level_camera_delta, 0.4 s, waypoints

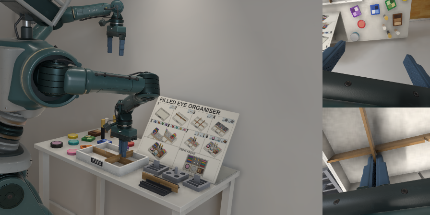R -128 561 1471, 0 100 0, -79 0 62, 3. L -210 152 1757, 0 100 0, -56 0 83, 110. Base. Camera 604, 2 23 97, 100 -7 0

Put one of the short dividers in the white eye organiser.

R500509500500500500497
